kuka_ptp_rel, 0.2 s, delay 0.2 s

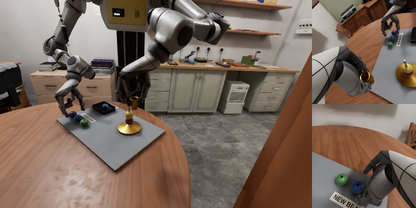R joints 0 37 -52 110 -20 -62 112, 483 -200 63, 24 35 -91, 82 -57 0, 39, tips 12 13 134, 16 88 136, 7 47 80, -11 44 71. L joints 51 38 -54 90 82 -60 -34, 656 85 206, 0 0 -100, -14 99 0, 22, tips 15 -31 134, 25 -70 135, 7 -68 136, -11 -47 60. Torso joints 856. Base. Camera 1071 120 392, -90 8 -43, 5 100 6

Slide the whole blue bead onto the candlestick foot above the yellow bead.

R: PTP_REL {A1 0.48, A2 -1.17, A3 -0.58, A4 -2.95, A5 -0.96, A6 1.53, A7 1.01}
R: GRIP(34.0)
R: SET_thumb({thumb_x 1.4, thumb_y 3.1, thumb_z 0.0})
R: SET_index({index_x 0.0, index_y -3.4, index_z 0.0})
L: GRIP(6.6)
